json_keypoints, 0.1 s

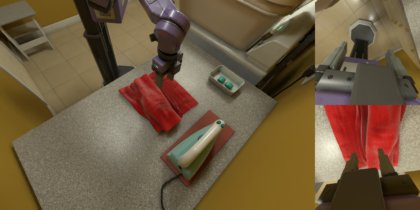R 385 -632 147, 1 0 -100, -71 -71 -1, 49. L 357 -29 310, 0 0 -100, 0 -100 0, 94. Camera 351 -990 586, 2 49 -87, 100 5 5
{"right": {"points": [383.7, -632.2, 267.0, 409.3, -607.4, 147.3, 360.5, -656.3, 146.7]}, "left": {"points": [357.5, -28.6, 429.7, 357.5, -85.6, 309.7, 357.4, 28.4, 309.7]}}

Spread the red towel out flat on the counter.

{"right": {"points": [327.4, -667.7, 266.7, 352.2, -643.4, 146.8, 303.4, -692.2, 146.7]}, "left": {"points": [357.8, -28.5, 429.6, 357.8, -85.6, 309.6, 357.8, 28.4, 309.6]}}
